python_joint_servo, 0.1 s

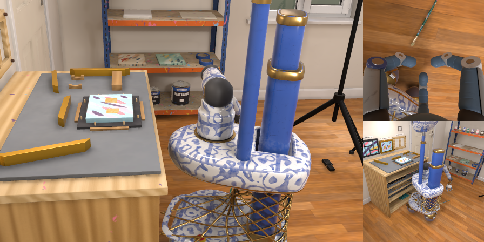R joints 75 93 -35 72 71 36 43, -11 -492 300, -2 -1 -100, -100 2 2, 30, tips 0 -23 133, 20 11 132, -20 11 133. Torso joints 290. Base. Camera -79 1377 1391, 17 -88 -43, -98 -21 3
arm.servo_j([1.302, 1.632, -0.619, 1.255, 1.235, 0.634, 0.742])
arm.gripper.move(0.030)
arm.move_thumb(0.000, -0.023, 0.133)
arm.move_index(0.020, 0.011, 0.132)
arm.move_middle(-0.020, 0.011, 0.133)
torso.move(0.290)
base.move(0.000, 0.000, 0.000)

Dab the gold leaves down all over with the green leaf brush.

arm.servo_j([1.299, 1.625, -0.622, 1.264, 1.239, 0.637, 0.737])
arm.gripper.move(0.031)
arm.move_index(0.021, 0.011, 0.132)
arm.move_middle(-0.021, 0.011, 0.133)
torso.move(0.268)
